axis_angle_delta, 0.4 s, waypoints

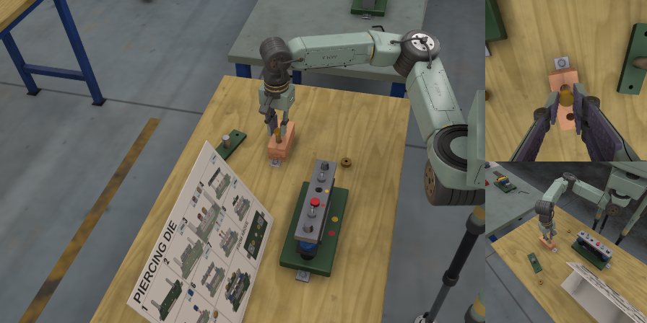R 677 -185 102, 1 0 -100, 98 -18 1, 20. Base. Camera 392 777 1048, 27 -63 -73, -95 -30 -8

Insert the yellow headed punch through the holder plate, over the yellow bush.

position: -1.4 1.8 9.6; rotation: -0.05 0.04 1.00 2.8; gripper: 0.0
base: 0.0 0.0 0.0
